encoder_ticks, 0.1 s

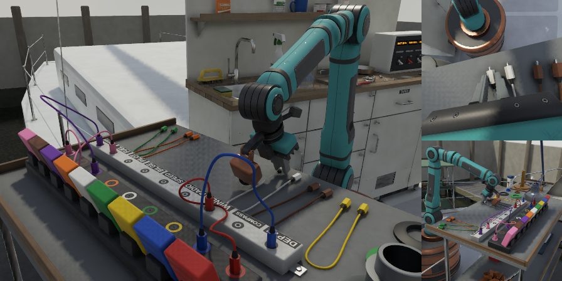R joints 11 3 107 4 98 8, 559 -80 28, -45 16 -88, 34 94 0, 17. Camera 1389 131 436, -83 -42 -37, -46 89 0
2173,2080,3267,2095,3161,2141,17

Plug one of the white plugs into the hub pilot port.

2192,2059,3236,2071,3139,2114,0
